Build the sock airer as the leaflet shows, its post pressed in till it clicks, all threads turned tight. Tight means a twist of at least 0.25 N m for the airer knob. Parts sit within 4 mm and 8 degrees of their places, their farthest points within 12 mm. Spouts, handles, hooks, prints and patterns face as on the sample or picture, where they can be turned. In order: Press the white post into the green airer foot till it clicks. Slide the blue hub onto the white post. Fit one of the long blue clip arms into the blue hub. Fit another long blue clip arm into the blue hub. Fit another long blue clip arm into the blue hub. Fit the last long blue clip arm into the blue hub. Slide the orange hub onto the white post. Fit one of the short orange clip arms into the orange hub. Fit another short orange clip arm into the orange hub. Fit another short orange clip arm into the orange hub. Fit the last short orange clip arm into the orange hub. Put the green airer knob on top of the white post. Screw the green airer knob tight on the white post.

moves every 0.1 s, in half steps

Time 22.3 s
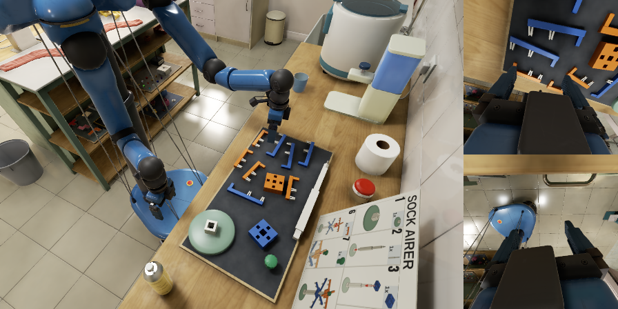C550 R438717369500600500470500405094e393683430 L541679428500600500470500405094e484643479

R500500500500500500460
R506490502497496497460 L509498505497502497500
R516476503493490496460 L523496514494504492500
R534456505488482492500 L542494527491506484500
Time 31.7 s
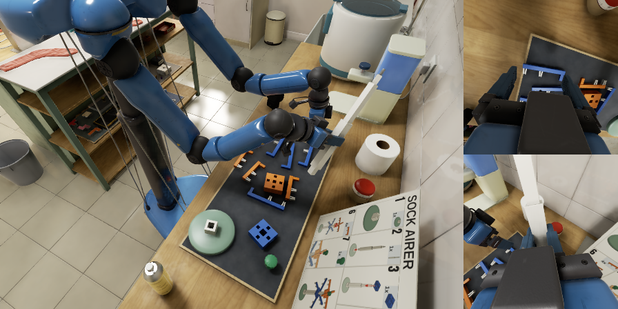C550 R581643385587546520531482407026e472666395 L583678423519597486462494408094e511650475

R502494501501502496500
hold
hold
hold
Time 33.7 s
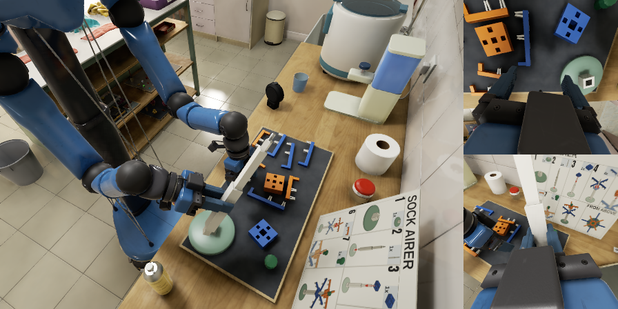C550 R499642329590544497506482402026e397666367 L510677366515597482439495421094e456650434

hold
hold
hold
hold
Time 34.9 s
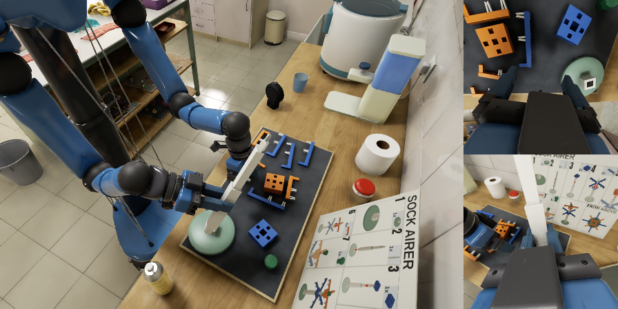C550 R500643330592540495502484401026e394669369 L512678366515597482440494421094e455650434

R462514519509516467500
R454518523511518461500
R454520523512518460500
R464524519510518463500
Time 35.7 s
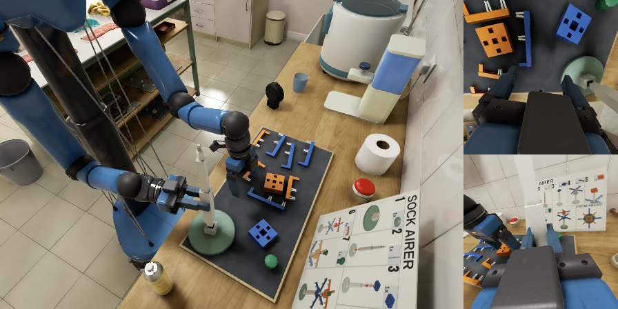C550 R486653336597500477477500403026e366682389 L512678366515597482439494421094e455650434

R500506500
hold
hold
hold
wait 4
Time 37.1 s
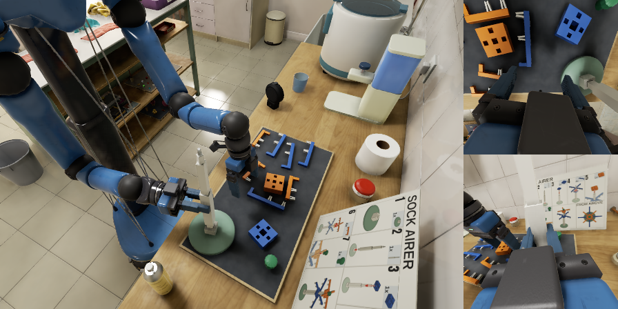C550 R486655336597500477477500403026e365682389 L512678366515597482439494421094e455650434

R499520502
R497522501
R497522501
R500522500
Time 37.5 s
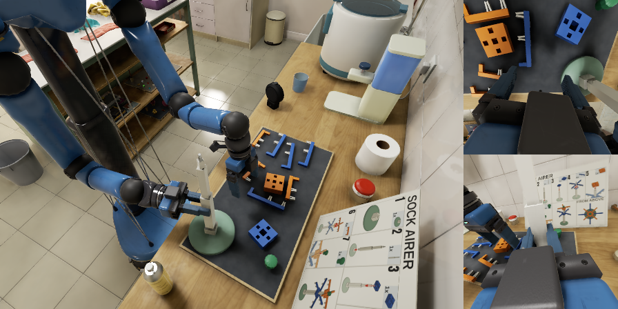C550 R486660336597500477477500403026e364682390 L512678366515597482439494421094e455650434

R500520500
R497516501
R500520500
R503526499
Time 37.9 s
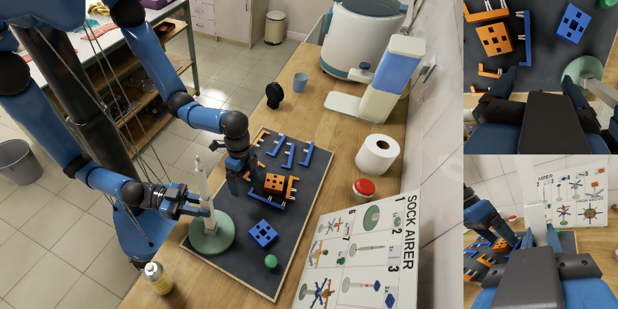C550 R486662337597498477477500403026e363682391 L511677367515597482439494421094e455650434

hold
hold
R504534499
R504542499
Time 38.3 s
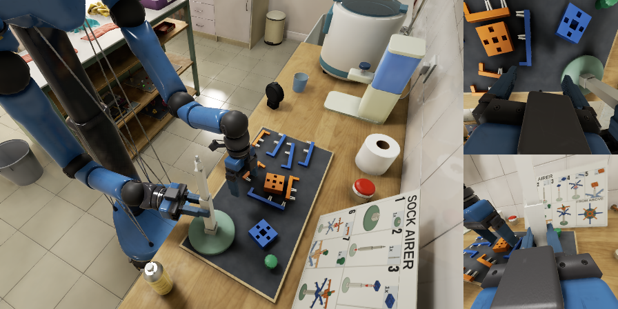C550 R486662337597497477477500403026e363682391 L511677367515597482439494421094e455650434

R503550499
R500554500
R500556500502500507500
hold
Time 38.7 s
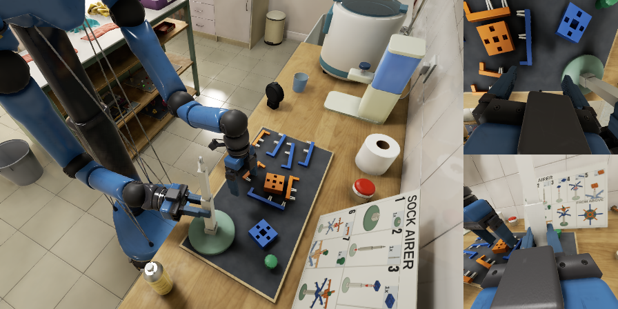C550 R486662336597496477477500403026e364682390 L511677367515597481439494421094e455650434

R500546500
R500536500
R500524500
R500512500
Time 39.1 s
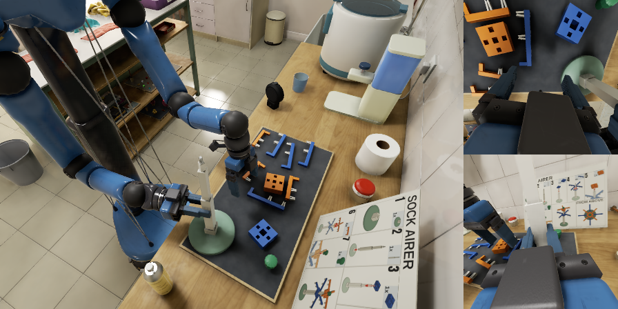C550 R486662336597495477477500403026e363683391 L511678367515597482439494421094e455650434

R500502500
R498494499
R498492499
hold
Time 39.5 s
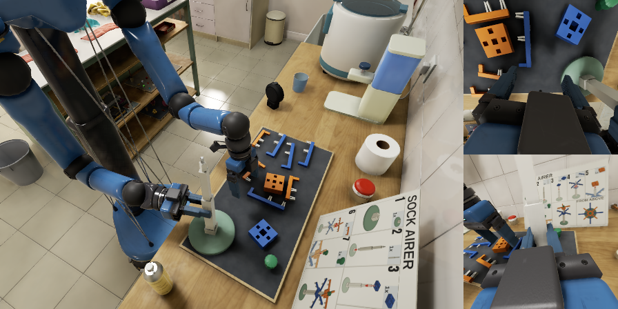C550 R487662336597498477477500403026e363683391 L512678366515597482439494421094e455650434

hold
hold
R495494503501496503500
R497494503501488503500
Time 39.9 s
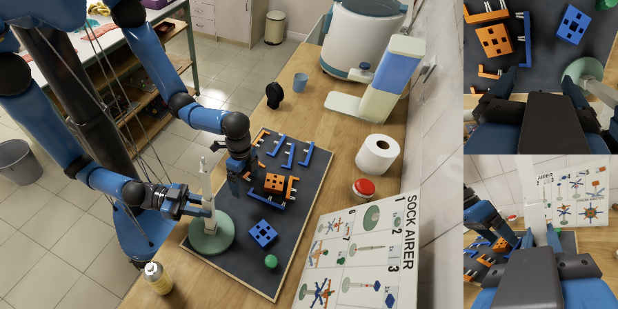C550 R487662336598499478478500402026e364682390 L512678366515597482439494421094e455650434

R497496503501480503500
R498496506501474503500
R497498508501470503500
R497498509501470503500
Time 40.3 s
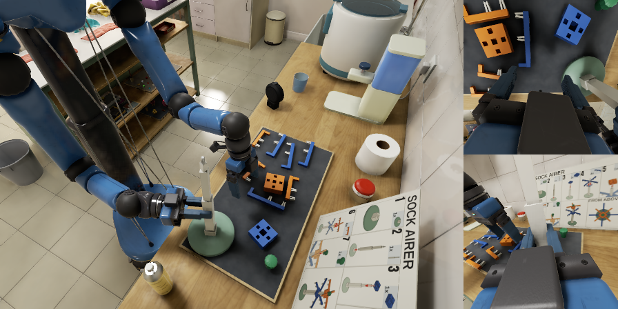C550 R487662336600499495495499400026e366682387 L512678366515597482439494421094e455650434

R497498509501476503500
R497498508501484503500
R498498506501496503500
R499498504501504503500
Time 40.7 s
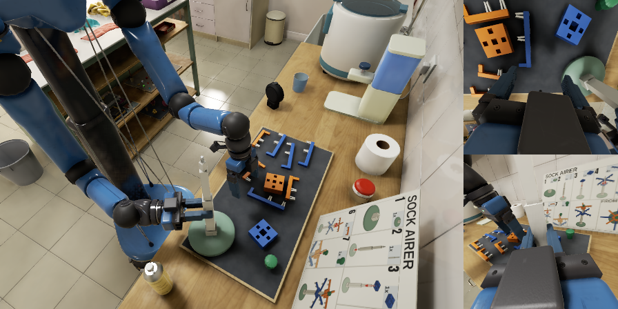C550 R487662337600499506506499400026e369681384 L512678366515597482439494421094e455650434

R496498505501504503500
hold
hold
hold
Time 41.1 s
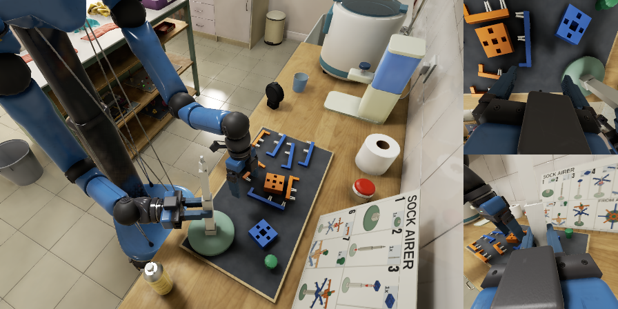C550 R486662337600499503503499400026e368681385 L512678366515597482439494421094e455650434

R499498504501498503519 L505504485496502494493
R497498503 L514508465490506486500
R480498504 L524514441482512477500
R461498502 L533520420475514468500
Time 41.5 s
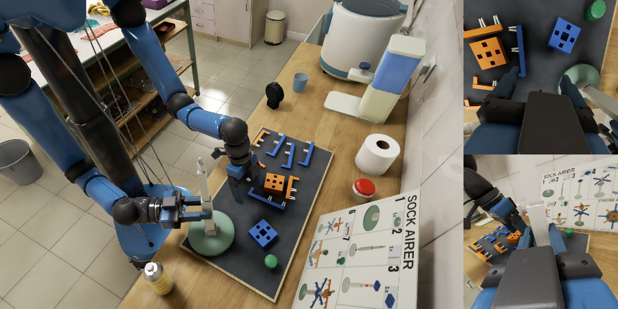C550 R486661337600499504504500400035e367681385 L514679360521595476436495423087e454650433

R448502499 L536524407472516465500
R440494497504500501500 L536524405472518465500
R434470495515496501500 L531522422475516468500
R432442496528492499500 L521520444479510474500
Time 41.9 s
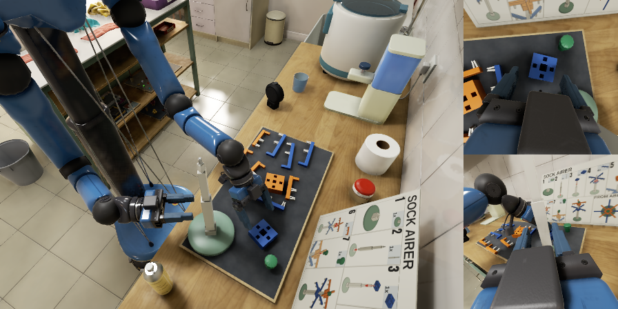C550 R472658337600500505505505400045e361683389 L523685339540578453425498433087e453649431

R431420498534490499500 L513516467485506482500
R433408498534488499500 L505510485491504489500
R437408500532488500500 L501504496
R443416500530490499500
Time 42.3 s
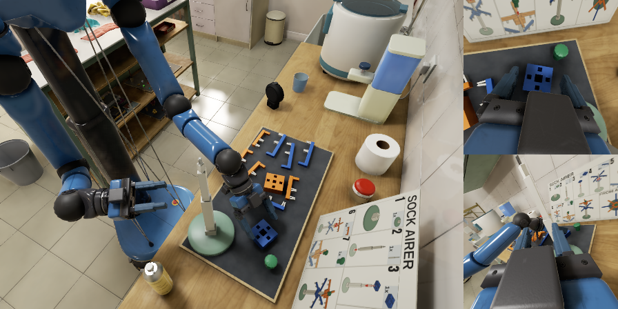C550 R457640336599497512513529405045e361682386 L525688334545571446423500436087e452650431

R458438499523492499500
R473460497515494499500
R488480498
R497492501 L500500500
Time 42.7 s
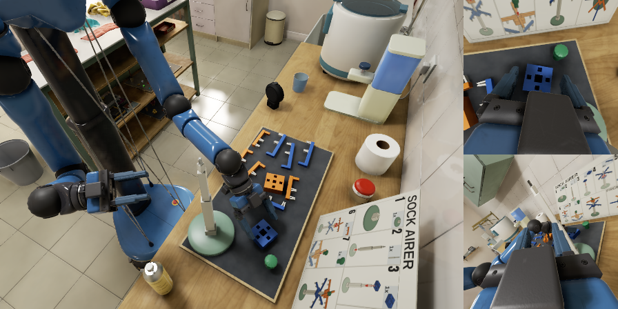C550 R450631336599495516516541410045e362682382 L525688334545571446423500436087e452650431

hold
hold
hold
hold
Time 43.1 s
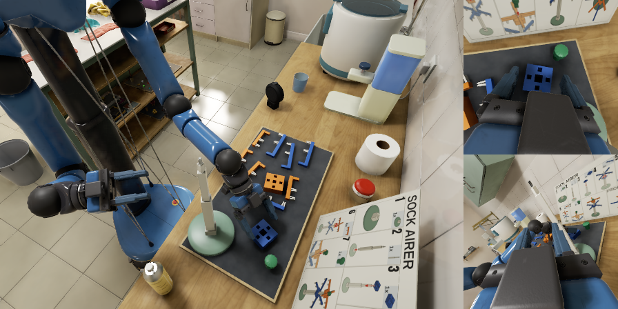C550 R450630336599495516517541410045e362682382 L525688334545571446423500436087e452650431

L503514497500502500500
L506528494
L506532494
L506530496
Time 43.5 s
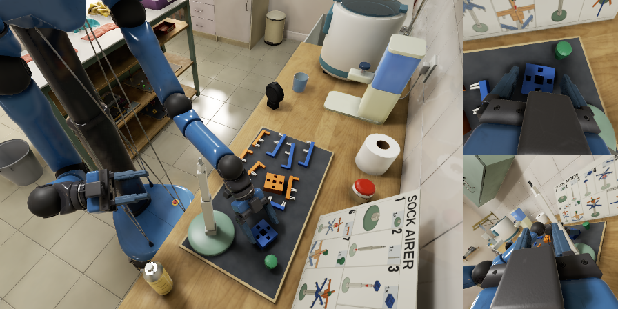C550 R450630336599495516517541410045e362682382 L526694333545571445423500437087e453648430

L504526495
L503520497500500500466
L501512498
hold
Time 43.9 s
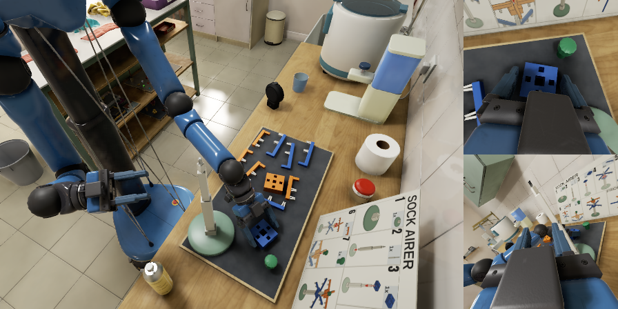C550 R450630336599495516517541410045e362682382 L526698332545571445423500437087e454646428

L500500500
hold
hold
hold
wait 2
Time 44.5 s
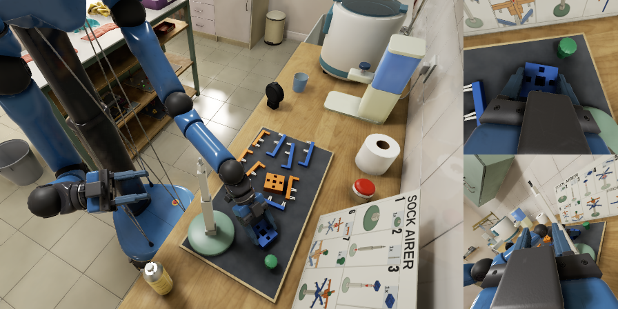C550 R450630336599495516517541410045e362682382 L527698332545571445423500437066e454645428

L499480502
L500460500
L498442499500504500500
L494424498500508500500
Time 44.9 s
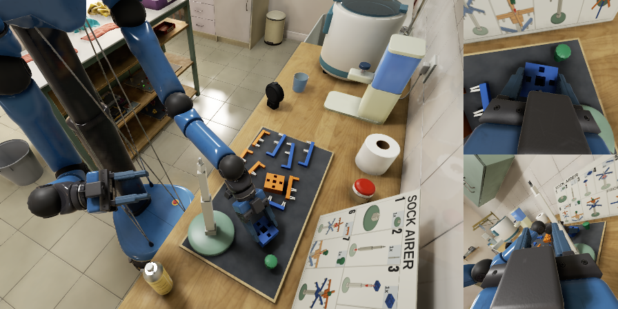C550 R450630336599495516517541410045e362682382 L526690332544571445422500438066e454646429

L486406497500512500500
L480392495500516500500
L476384496501518498500
L474382495501518498500
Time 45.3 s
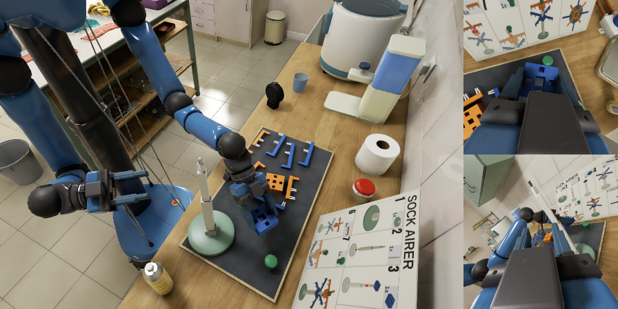C550 R450630336599495516517541410045e362682382 L522667331538571440415501447066e454646429

L472382497500518500500
L469384498500518500500
L468384500500518500500
L466384501500520500500
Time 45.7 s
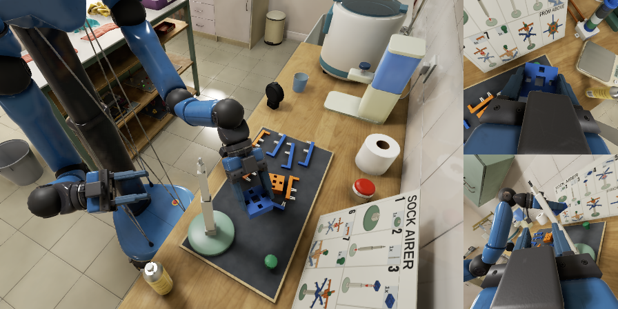C550 R450630336599495516517541410045e362682382 L516641331530570436409501459066e457639425

L463384502500520500500
L461386504500518500500
L458388505500518500500
L454390505500518500500
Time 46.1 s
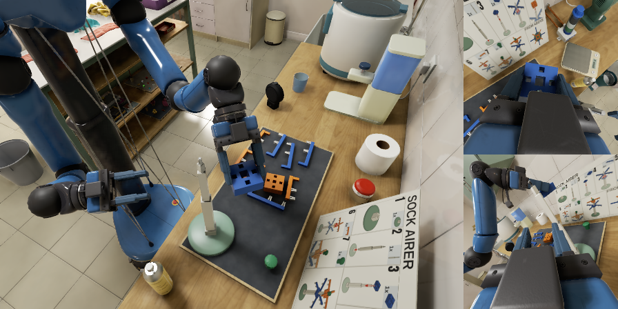C550 R450630336599495516517541410045e362682382 L507616332521570432404501472066e460628420

L443394506499520502500
L430406508499522502500
L417440508500524500500
L413474507502522501500
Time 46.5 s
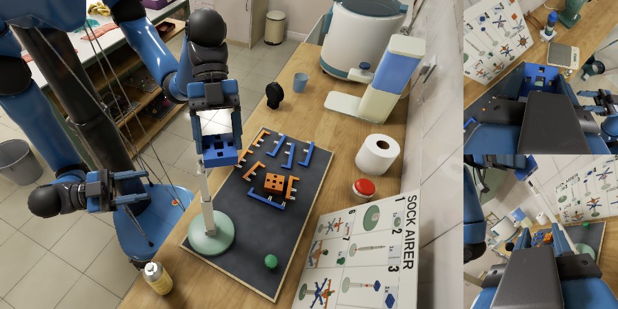C550 R450630336599495516517541410045e362682382 L492597333509570429401501489066e459618416

L439506505501516503500
L470526501501510503500
L494526500
L502512501
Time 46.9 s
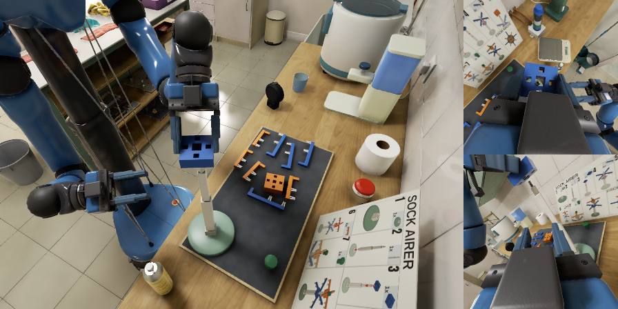C550 R450630336599495516517541410045e362682382 L483599334502571430400500497066e457622415

hold
hold
hold
hold
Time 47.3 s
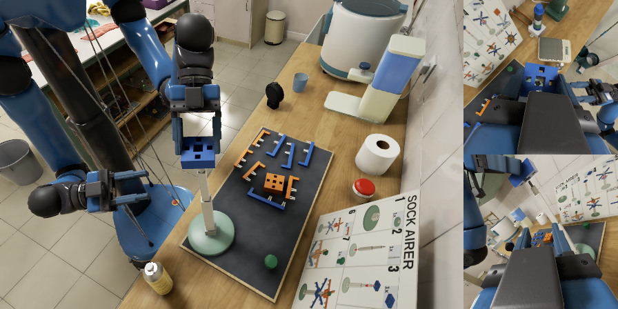C550 R450630336599495516517541410045e362682382 L484600334502571430400500497066e457623416

hold
hold
L502508501
L500518500
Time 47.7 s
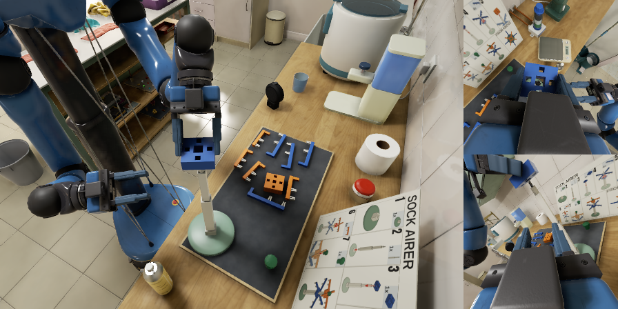C550 R450630336599495516517541410045e362682382 L484602334502571430400500497066e457623416

L500526500498500499500
L500532500
L499538502
L499534502
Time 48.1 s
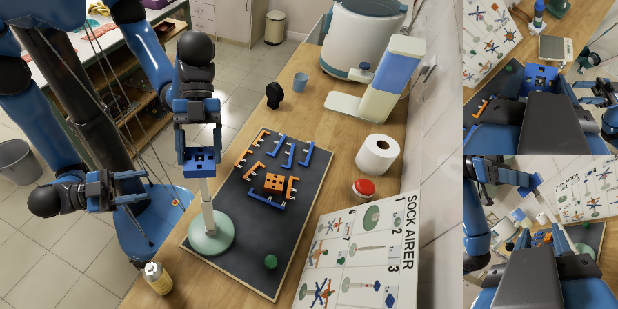C550 R450630336599495516517541410045e362682382 L484609334502570429400500497066e455629418

L500528500
L500520500
L498514499
L497512501
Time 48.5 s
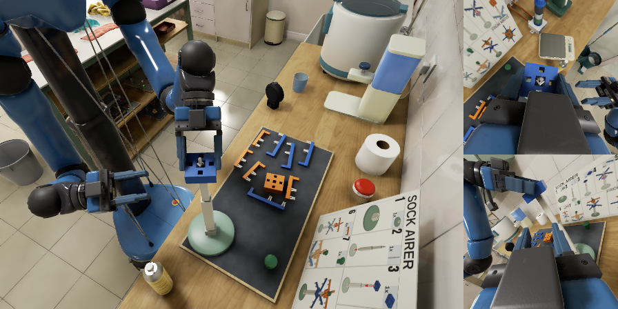C550 R450630336599495516517541410045e362682382 L484613334502570429400500497066e454632419

hold
L500500500
hold
hold
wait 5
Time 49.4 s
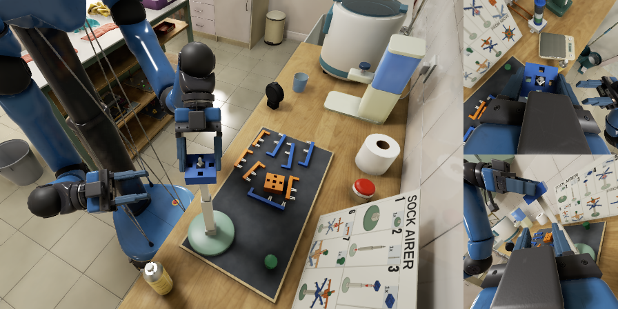C550 R450630336599495516517541410045e362682382 L484614334502570429400500497066e454633419

L497516501
L497536501
L500552500
L500560500
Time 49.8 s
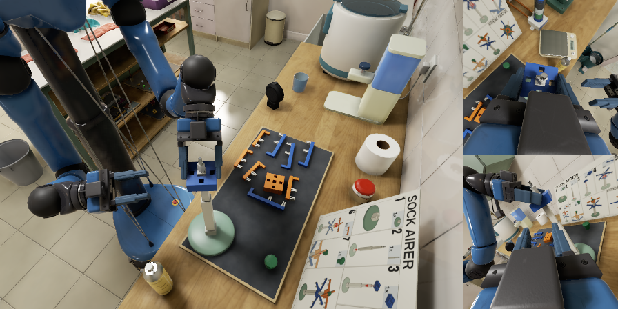C550 R450630336599495516517541410045e362682382 L483623334502570429400500497066e453638422

L499564502
L499564502
L500560500
L498552499
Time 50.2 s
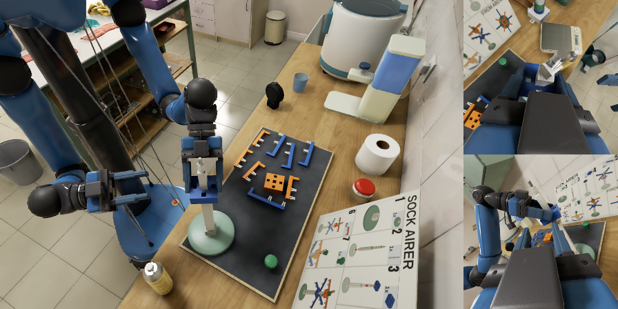C550 R450630336599495516517541410045e362682382 L483637334502570429400500497066e450646426

L497536501
L499524502
L500516500
L498512499
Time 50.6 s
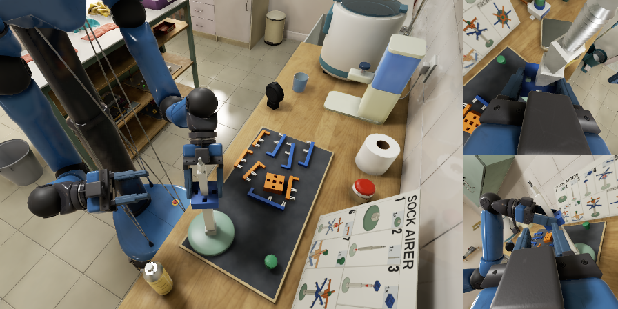C550 R450630336599495516517541410045e362682382 L483642334502570429400500497066e448650429

L498506499
hold
hold
L500502500502500501520
hold
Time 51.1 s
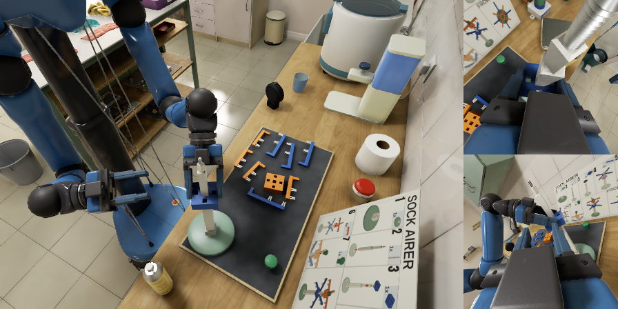C550 R450630336599495516517541410045e362682382 L483642334502571429400500497066e448650429

L499502502500500500500
hold
L500498500
hold
L499492508
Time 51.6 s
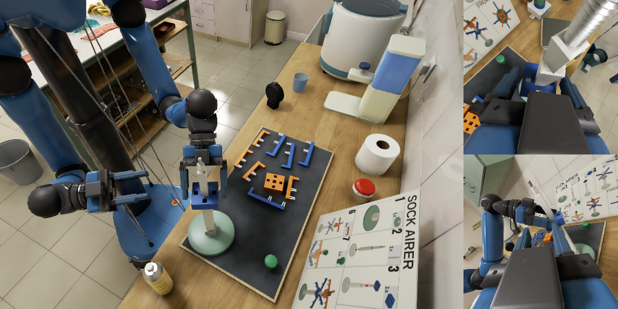C550 R450630336599495516517541410045e362682382 L483643334502571429400500497086e448650429

L499480521
L499468534500498500500
L500460544502492501500
L509466556501478504500
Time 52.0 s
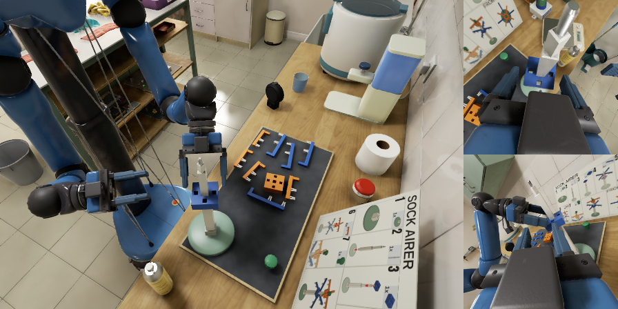C550 R450630336599495516517541410045e362682382 L483638339504571429400500495086e449651430

L524478567502456507500
L540498577503442510460
L553516579503436510460
L564532581503434510460
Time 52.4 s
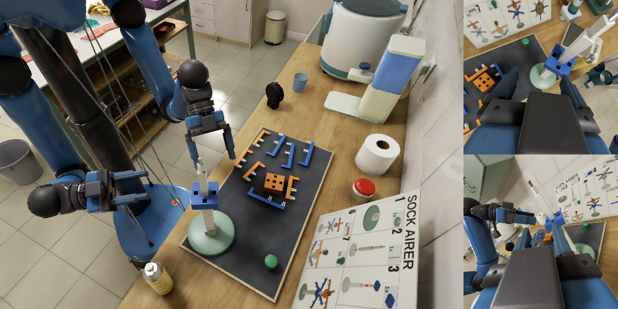C550 R450630336599495516517541410045e362682382 L492635357527573437411494455082e448656434

L570542581503432510460
L572548579503432510460
L574550582504432508500
L574554582504432508500
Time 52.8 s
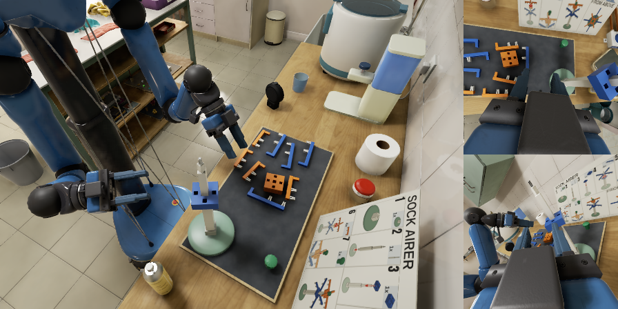C550 R450630336599495516517541410045e362682382 L505644372547576455440490421046e447661441

L572554581503432510500
L571556583503432510500
L569558583504434508500
L567558582504434508500
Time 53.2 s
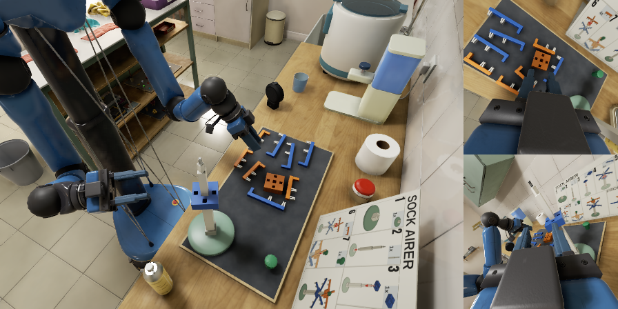C550 R450630336599495516517541410045e362682382 L523658393557581488494490401028e449662445

L565556583504434508500
L561556582504434508500
L558560579504434508500
L553562575502434507500
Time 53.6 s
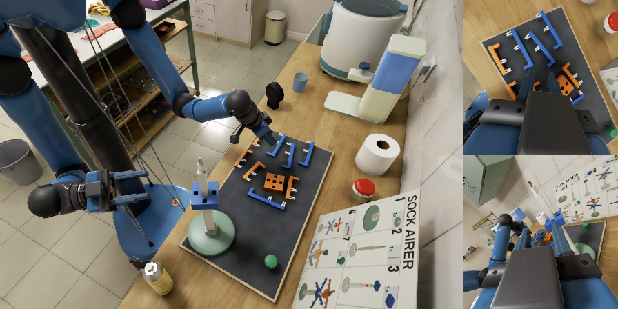C550 R450630336599495516517541410045e362682382 L538671411550584519545494411028e456660447

L550566572502434507500
L540564562502438507500
L528560549502446507500
L515548530501460504500
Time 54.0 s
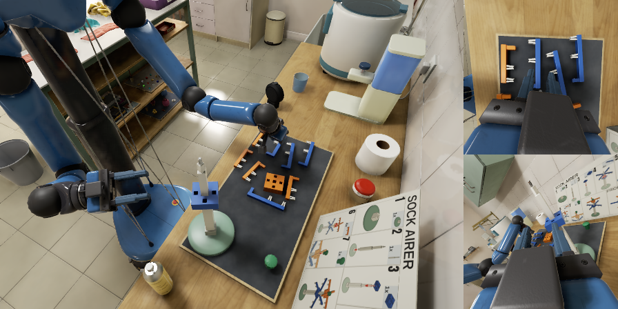C550 R450630336599495516517541410045e362682382 L547686425531586540581499441028e466652448

L506532515501476503500
L502516507500490500500
L499504502
L497500501500500500500
